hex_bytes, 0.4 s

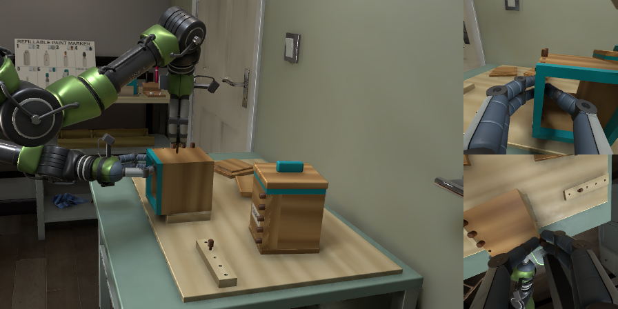R -101 278 1067, 1 99 -13, 7 -13 -99, 3, tips 0 -10 145, 12 9 146, -12 10 146. L -166 383 1172, 90 0 44, 44 1 -90, 5, tips 0 11 143, 12 -11 145, -12 -11 145. Base. Camera 1296, 2 28 96, 100 -6 0

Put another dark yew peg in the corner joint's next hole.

6BD43C7BF7FE7F48C6FED800800800800800800800800800800800800800800800FFF800800800800800800800800800800800800
